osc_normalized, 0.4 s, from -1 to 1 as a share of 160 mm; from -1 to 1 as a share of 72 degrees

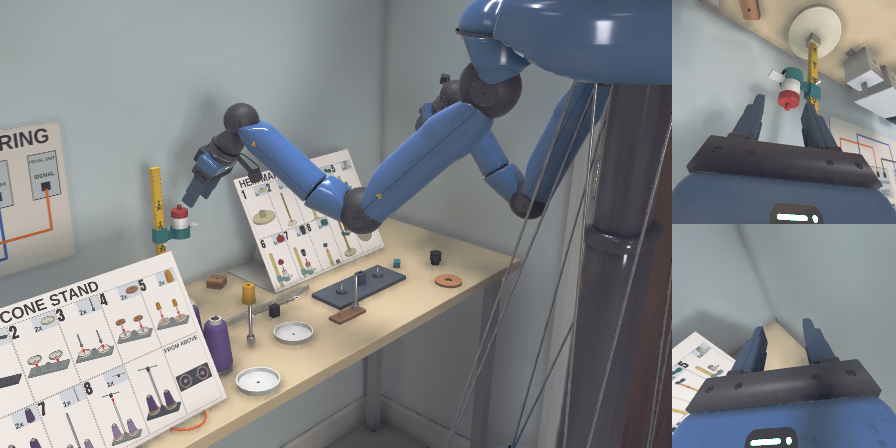R 559 -264 339, 67 -47 -57, -58 -82 0, 52. L 675 449 280, 52 19 -83, -35 94 -1, 53. Base. Camera -643 1390 822, 64 -68 -36, -73 -69 1

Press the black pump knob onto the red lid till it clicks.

[0.000, 0.000, 0.000, 0.000, 0.000, 0.000, -0.10, -0.298, -0.460, -0.199, -0.163, 0.083, 0.125, -0.12, 0.000, 0.000, 0.000]
